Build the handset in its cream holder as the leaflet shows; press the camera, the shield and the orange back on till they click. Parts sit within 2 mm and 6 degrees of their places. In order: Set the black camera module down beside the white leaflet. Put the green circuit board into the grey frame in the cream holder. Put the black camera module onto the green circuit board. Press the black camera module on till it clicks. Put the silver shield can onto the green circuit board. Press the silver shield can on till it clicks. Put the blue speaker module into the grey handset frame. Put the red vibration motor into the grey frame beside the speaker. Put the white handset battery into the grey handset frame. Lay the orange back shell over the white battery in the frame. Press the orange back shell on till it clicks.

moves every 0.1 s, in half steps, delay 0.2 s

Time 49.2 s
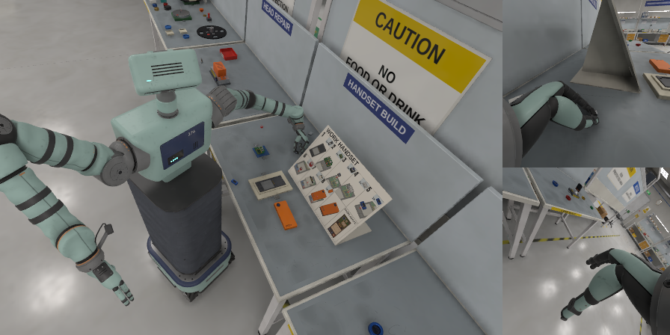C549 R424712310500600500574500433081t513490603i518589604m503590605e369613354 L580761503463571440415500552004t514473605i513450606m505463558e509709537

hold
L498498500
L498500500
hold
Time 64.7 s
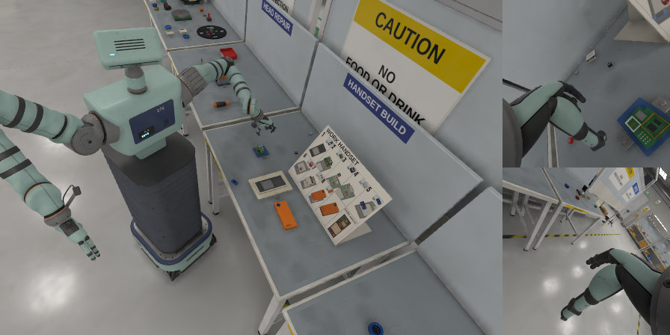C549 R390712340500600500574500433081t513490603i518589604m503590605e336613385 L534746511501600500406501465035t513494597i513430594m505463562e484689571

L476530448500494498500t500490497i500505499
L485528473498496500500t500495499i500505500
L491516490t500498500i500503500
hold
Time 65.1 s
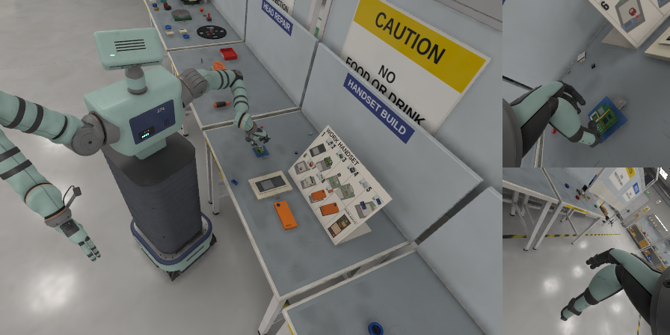C549 R391712339500600500574500433081t513490603i518589604m503590605e336613385 L529752499503600501408503461020t514483590i514438591m505463562e491701562

Lt500499500
Lt500498500
Lt500496499i501506499m500500499
Lt500499500i500501500m500501500
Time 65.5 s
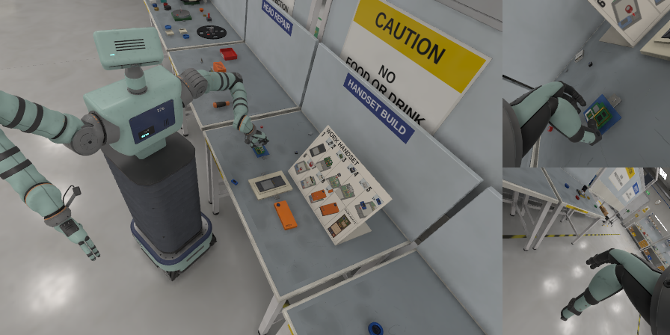C549 R390712340500600500574500433081t513490603i518589604m503590605e336613385 L528753499502600501408503461018t514482590i514440591m505463562e491701562

L499498502t501495499i501505499
Lt500500501i499497501m500500501
L500498502
hold
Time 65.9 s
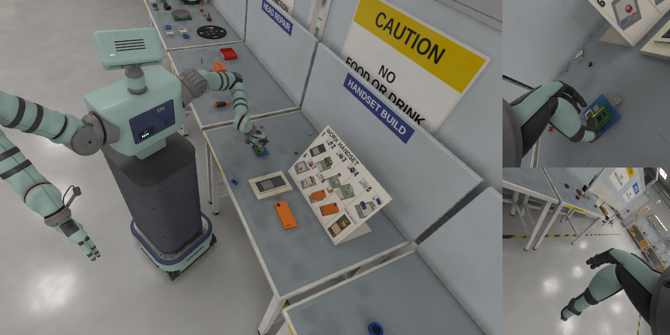C549 R390712340500600500574500433081t513490603i518589604m503590605e336613385 L528753499502600501408502461012t514479590i515444591m505464562e491701562

Li500499500
hold
L498504500
L497518503
L497526503
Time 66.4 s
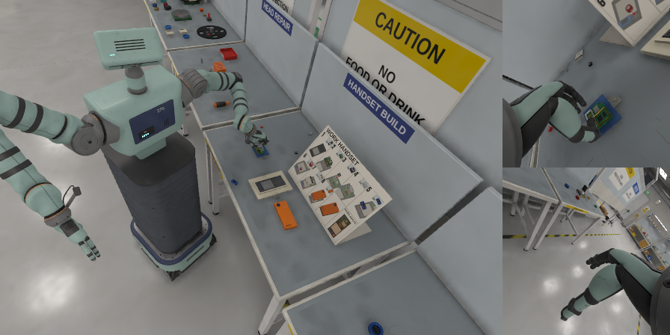C549 R390712340500600500574500433081t513490603i518589604m503590605e336613385 L529753499502600501408502461015t514480591i514441592m505463563e491701562

L499528502
L498524500
L498514500
L498504500
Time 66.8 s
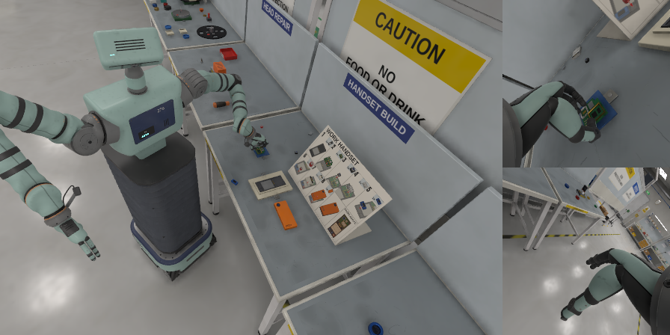C549 R390712340500600500574500433081t513490603i518589604m503590605e336613385 L528759499502600501408502461015t514480591i514441592m505463563e490704562

hold
hold
hold
Lt501495500i501505500
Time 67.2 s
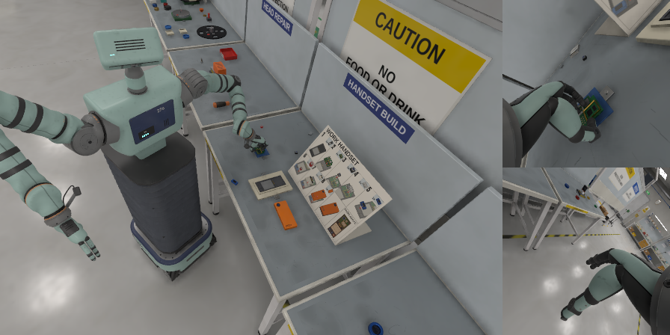C549 R390712340500600500574500433081t513490603i518589604m503590605e336613385 L528761499502600501408502461015t514480591i514441592m505463563e489705562

hold
Li501505500
Li500505500
Lt500501499i500502499m500500499
Lt500500498i500502498m500500497
Lt500498498i500503498
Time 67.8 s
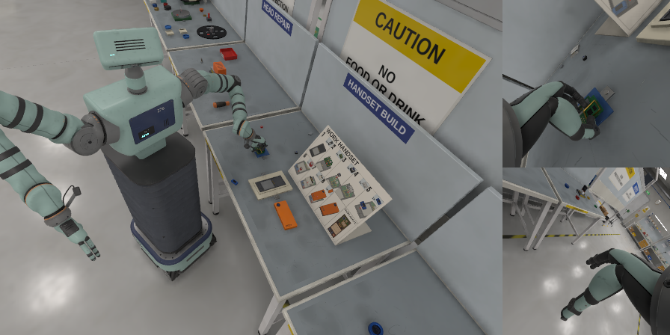C549 R390712340500600500574500433081t513490603i518589604m503590605e336613385 L528761499502600501408502461010t514476591i515445592m505463563e489705562

Lt500497499i500503499m500500497
Lm500500497
hold
Lm500500498
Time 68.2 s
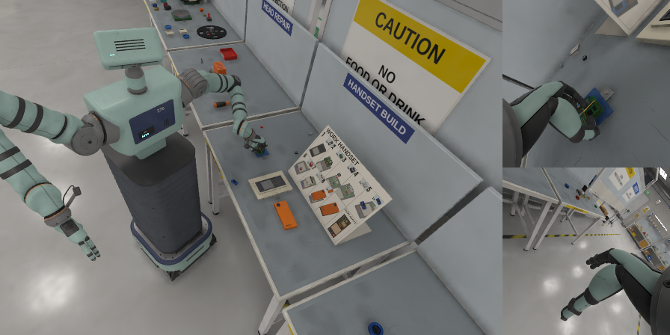C549 R390712340500600500574500433081t513490603i518589604m503590605e336613385 L528761499502600501408502461010t514477590i515446591m505463560e489705562

L500490500
L503474495
L509460477
L518452455
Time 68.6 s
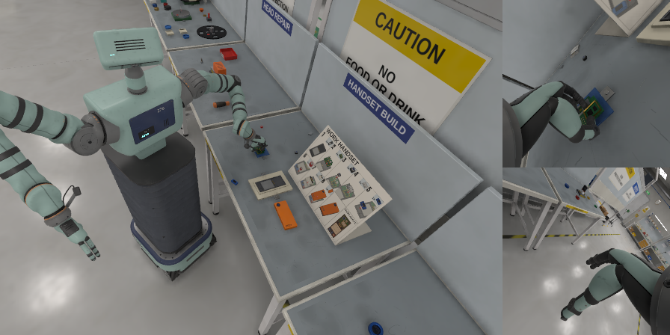C549 R390712340500600500574500433081t513490603i518589604m503590605e336613385 L528760499502600501408502461010t514477591i515446592m505463557e489705562

L527454432498500499500e544532441
L537464409e554540416
L542476398498500499500
L545484393495500497500
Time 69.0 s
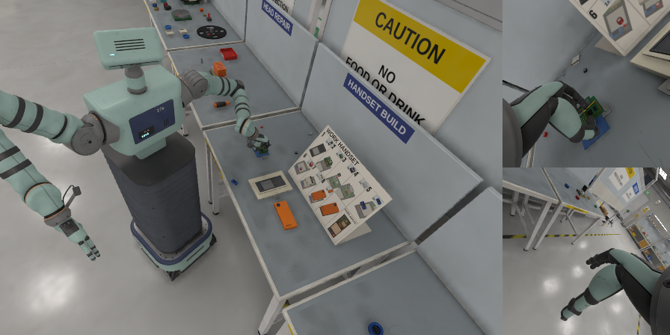C549 R390712340500600500574500433081t513490603i518589604m503590605e336613385 L532751490503600500408503460010t514477591i515446592m505463557e496709554

L543496394
L540508398496500499500
L535518410495502497500
L529528428495502497500
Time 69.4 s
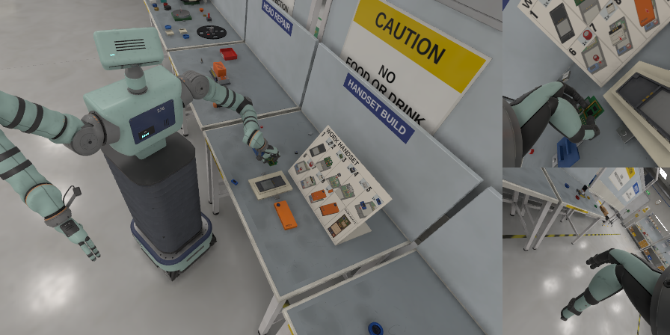C549 R391712339500600500574500433081t513490603i518589604m503590605e336613384 L542749467504600499408503460010t514477591i515446592m505463557e506718531

L520532452496500499500
L511532475496500499500
L504524491
hold
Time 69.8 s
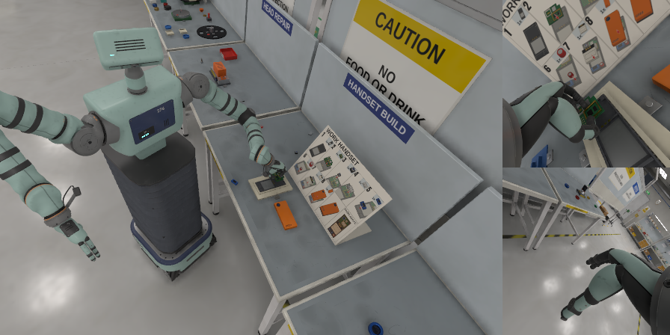C549 R390712339500600500574500433081t513490603i518589604m503590605e336613385 L549754450504600497408502460010t514477591i515446592m505463557e509720515

hold
hold
hold
L497502503500502500500
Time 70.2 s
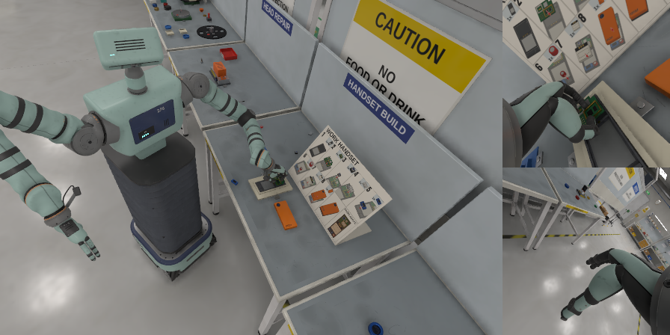C549 R390712340500600500574500433081t513490603i518589604m503590605e336613385 L550758448505600495408502461010t514477591i515446592m505463557e509720514

L497506503
L497506503499502502500
L499506502
L500504502500500500500
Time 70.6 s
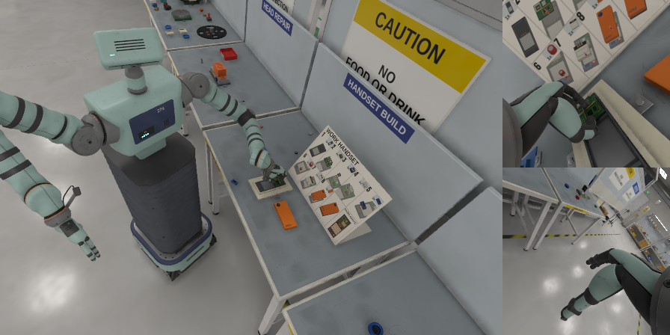C549 R390712339500600500574500433081t513490603i518589604m503590605e336613385 L549759449504600495408502462010t514477591i515446592m505463557e509720515

L499502502
hold
hold
hold
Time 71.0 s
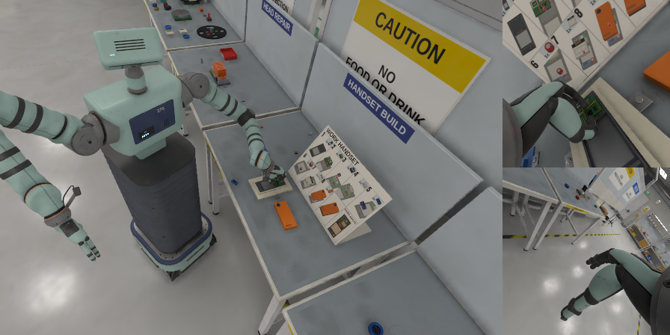C549 R390712339500600500574500433081t513490603i518589604m503590605e336613385 L549760449504600495408502462010t514477591i515446592m505463557e509721515

Lt500499499i500502499
Lt501500500i500501500
Lt500501500i500499500
Lt500502500i500498500
Lt499503500i499497500
Lt499504500i499494500m500500503
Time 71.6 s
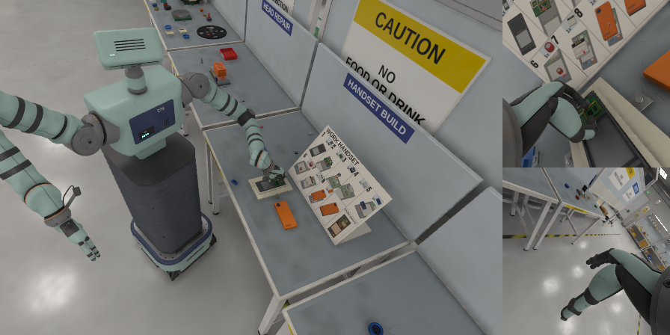C549 R390712339500600500574500433081t513490603i518589604m503590605e336613385 L549760449504600495408502462010t515477591i515446592m505463557e509721515

Lm500500504
Lm500500504
Lm500500503
hold
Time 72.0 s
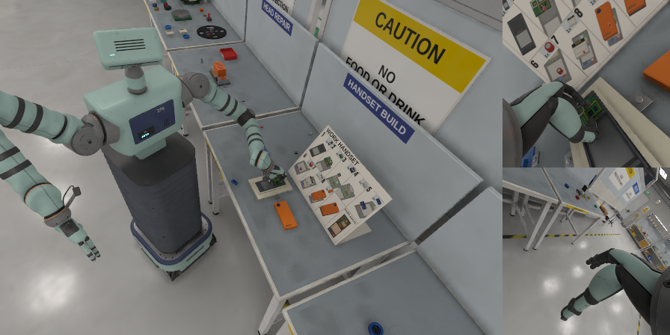C549 R390712339500600500574500433081t513490603i518589604m503590605e336613385 L549760449504600495408502462017t514481591i514440592m505463560e509721515

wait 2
L499478502
L500458510e510488508
L503446540500506500500
L507442576502514501500
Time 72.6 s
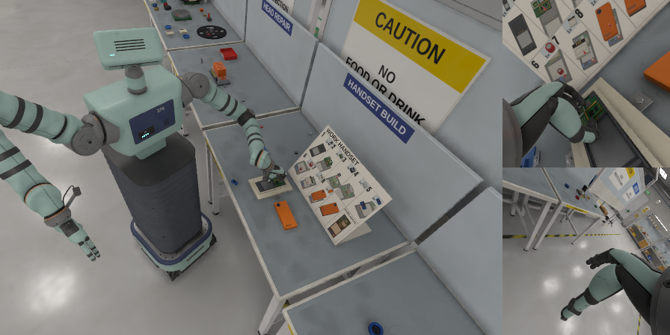C549 R390712339500600500574500433081t513490603i518589604m503590605e336613385 L549757449504600495408501462018t514482591i514439592m505463562e510719516

L520452604502520501500
L533468618503524503500
L545482617505526503500
L559492612504526501500
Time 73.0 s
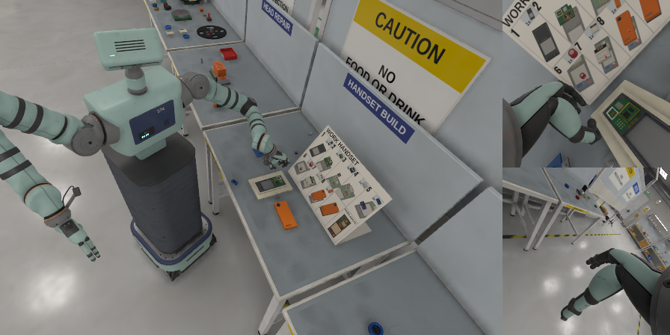C549 R390712339500600501574500433081t513490603i518589604m503590605e336613385 L551748463503600495404501471018t514482591i514439592m505463562e510712532

L569504603504524501500
L575512596502524501500
L574522579502522500500
L565530561501520498500
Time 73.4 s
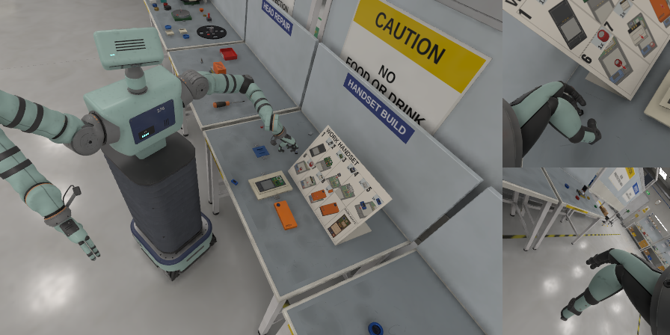C549 R390712340500600500574500433081t513490603i518589604m503590605e336613385 L566747491500600499400500492018t514482591i514439592m505463562e504693554

L543534537502514500500
L522532517502506500500
L507520504
hold
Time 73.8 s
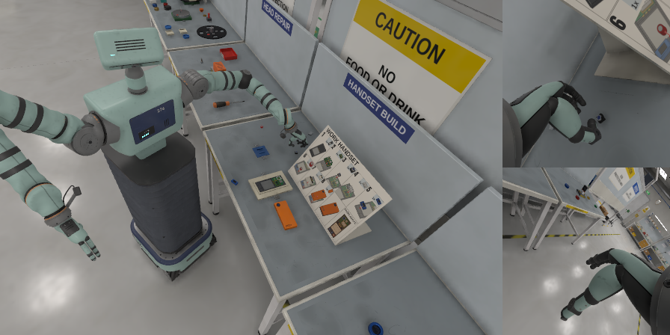C549 R391712340500600500574500433081t513490603i518589604m503590605e336613385 L578754502499600500400499505018t514482591i514439592m505463562e503695555

hold
hold
hold
hold
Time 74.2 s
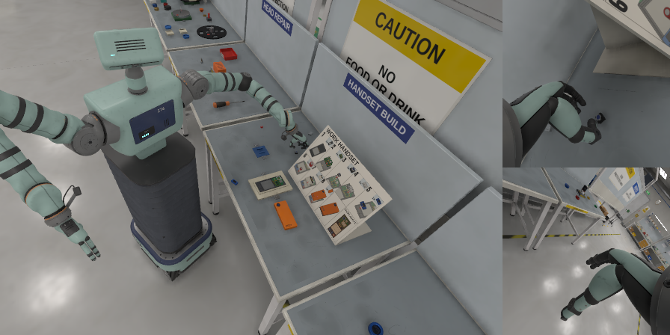C549 R391712340500600500574500433081t513490603i518589604m503590605e336613385 L579756502500600500400500505018t514482591i514439592m505463562e503696554

hold
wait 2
L496510501t500498500i500501500
L496524501t501493498i501507498m500500499
L496528501t500498500i500502500m500500501
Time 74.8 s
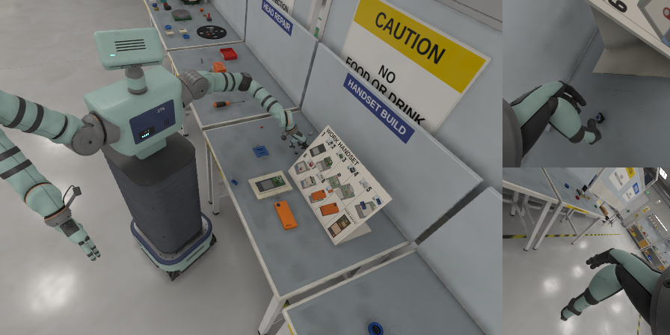C549 R391712340500600500574500433081t513490603i518589604m503590605e336613385 L579756502500600500400500505018t514482591i514439592m505463562e503696554

L498526500500502500500t501495498i501505498m500500499
L499516502t501487495i502512494m500500498
L498506500t500501500i500501500m500500501
L498500500t501495499i501506499m500500499
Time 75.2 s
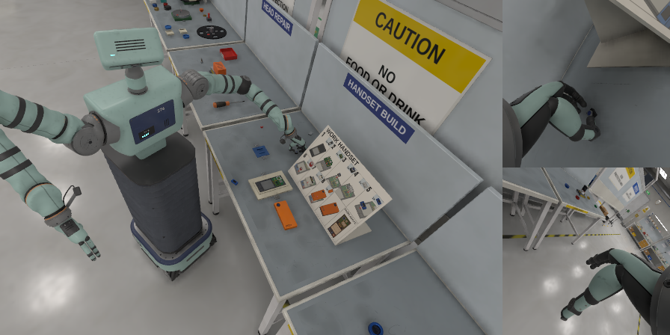C549 R391712340500600500574500433081t513490603i518589604m503590605e336613385 L579763503500600500400500505010t514477589i515444590m505463562e503700553

L498498500t500507503i499493504m500500502
hold
Li499494502
hold
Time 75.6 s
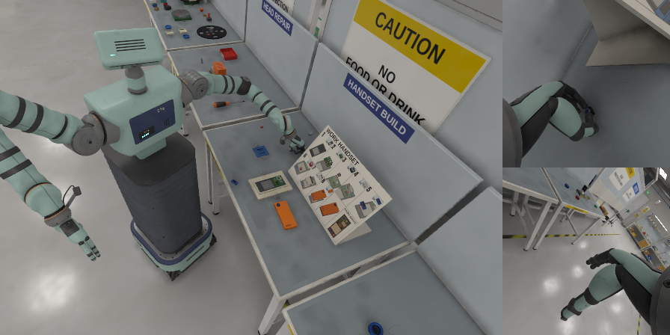C549 R391712340500600500574500433081t513490603i518589604m503590605e336613385 L579764503500600500400500506006t515474589i515448590m505464562e502701553

Lt500497500i500503500
Lt500495500i500505500
hold
Li501505500
Li501505500
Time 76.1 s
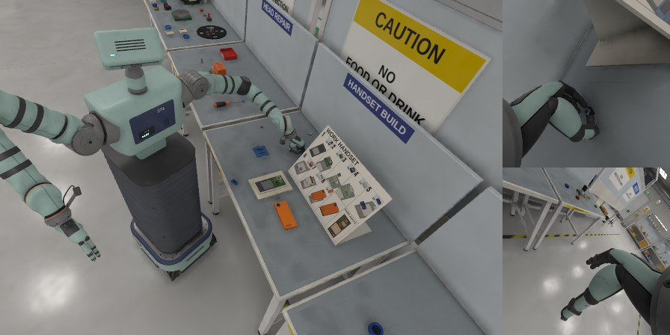C549 R391712340500600500574500433081t513490603i518589604m503590605e336613385 L579764503500600500400500506006t515474590i515447592m505464562e502701553

Lt500499500i501505500
Lt500502500i500501500
Lt500500499i500502499m500500498
Li500501498m500500497
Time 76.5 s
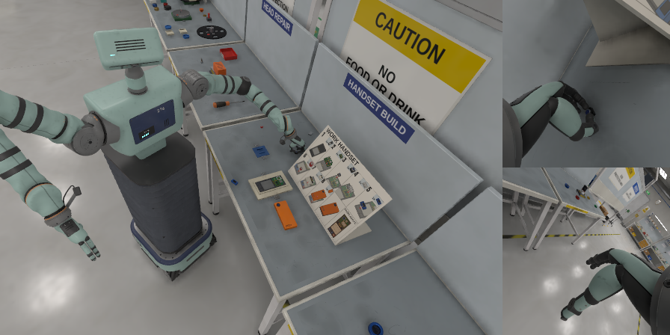C549 R391712340500600500574500433081t513490603i518589604m503590605e336613385 L579764503500600500400500506003t514473591i516451592m505464562e502701553

Lt500497499i500503499
Lm500500497
hold
Lm500500498
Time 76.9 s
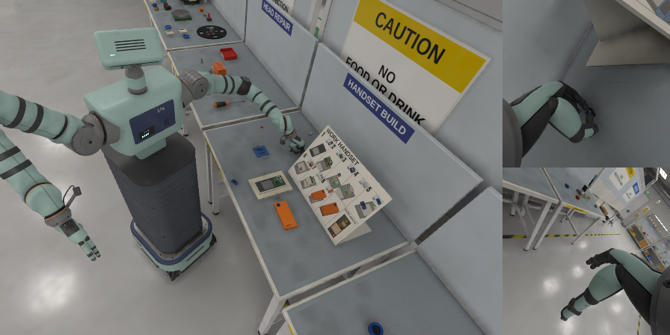C549 R391712340500600500574500433081t513490603i518589604m503590605e336613385 L579764503500600500400500506004t514474590i515451591m505464560e502701553

L496494501m500500498
L494480499
L486462493500498498500
L466448477498492499500
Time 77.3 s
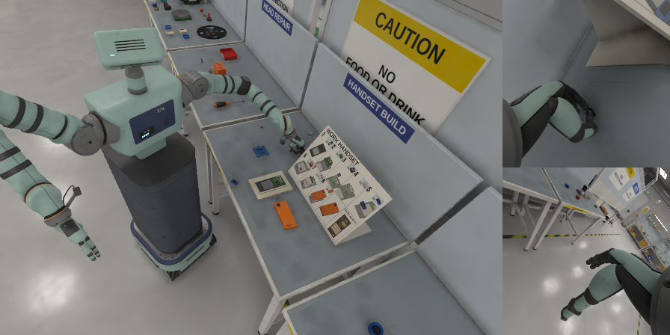C549 R391712340500600500574500433081t513490603i518589604m503590605e336613385 L579763502500600500400500506004t514474591i515451592m505463557e502700553

L447442459498486500500
L432448438499480502500
L424460421500474500500
L429472406498472500500
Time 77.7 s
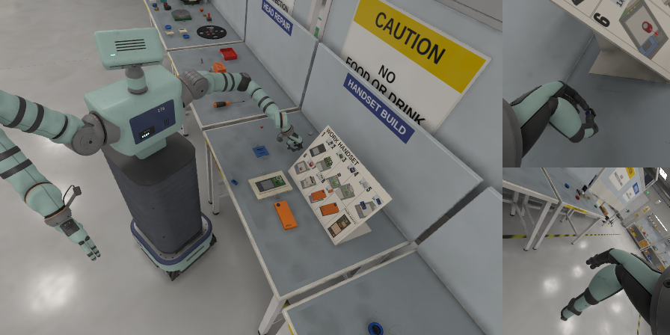C549 R391712340500600500574500433081t513490603i518589604m503590605e336613385 L572754497500600499400500500004t514474591i515451592m505463557e502696555

L439486395498472500500
L452498390498472500500
L465508393498472500500
L479518408498474500500
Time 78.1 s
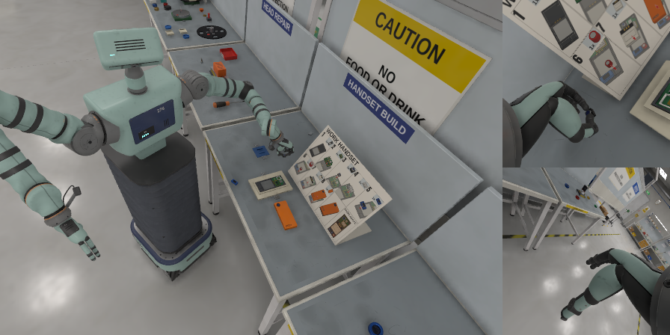C549 R390712340500600500574500433081t513490603i518589604m503590605e336613385 L557748478501600498402500479004t514474591i515451592m505464557e507705544

L490526428498480500500
L496528456500488500500
L497524480500494498500
L499512494
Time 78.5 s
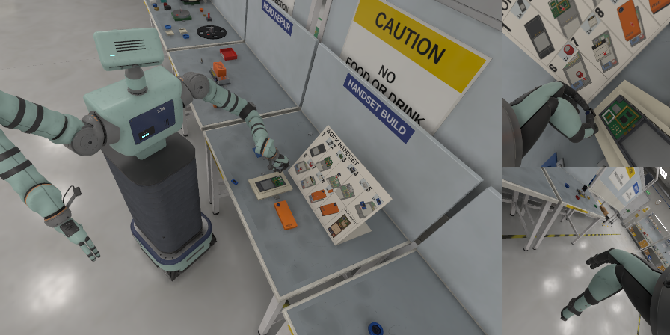C549 R391712339500600500574500433081t513490603i518589604m503590605e336613385 L552753457501600497408499461004t514474591i515451592m505464557e510718521

hold
hold
hold
hold
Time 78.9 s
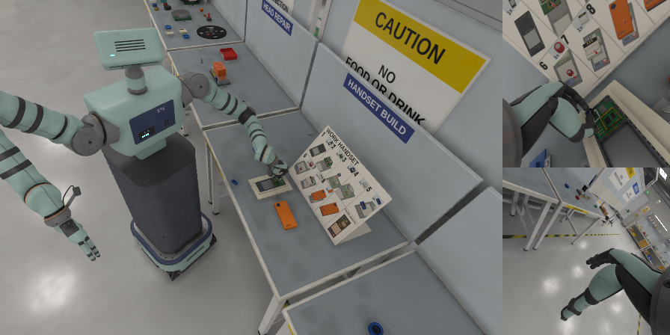C549 R390712340500600500574500433081t513490603i518589604m503590605e336613385 L552756454501600497409500459004t514474591i515451592m505464557e509719518

hold
L499498502
L499498504
hold
hold
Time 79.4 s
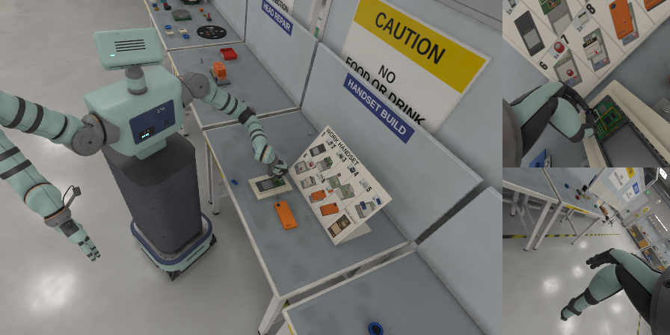C549 R390712339500600500574500433081t513490603i518589604m503590605e336613385 L552756454501600497409500459004t514474591i515451592m505464557e509719518

hold
L499500502500498498500
L499504502501496496500
L499508502
L499508502
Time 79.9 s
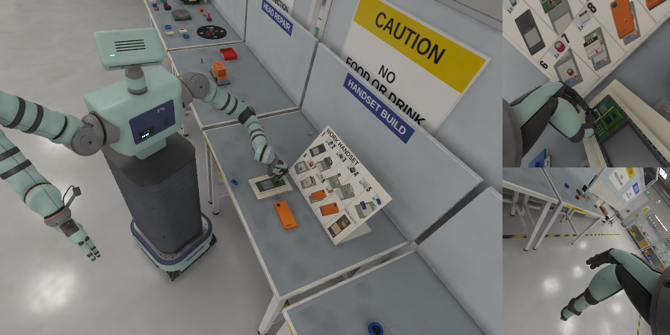C549 R390712339500600500574500433081t513490603i518589604m503590605e336613385 L552757455503600497409501458004t514474591i515451592m505464557e509720518

L499504502
L499502502e504494501
hold
hold
